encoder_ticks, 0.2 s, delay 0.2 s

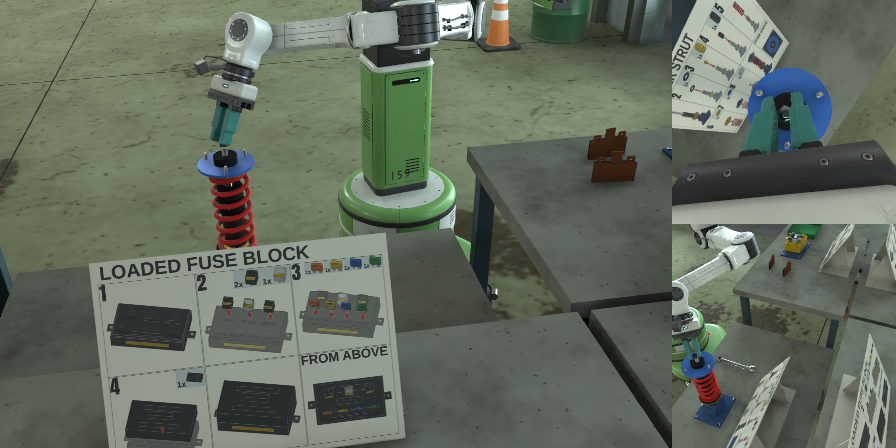R joints 35 104 99 99 105 73 -80, 511 -636 420, 25 -40 -88, -85 -52 -1, 18. Torso joints 373. Base. Camera 1956 -812 1079, -82 24 -53, 30 95 -4
2446,3234,3172,3174,3248,2878,1140,18,373,0,0,2048

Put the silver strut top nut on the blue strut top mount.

2446,3226,3180,3175,3259,2873,1135,0,373,0,0,2048
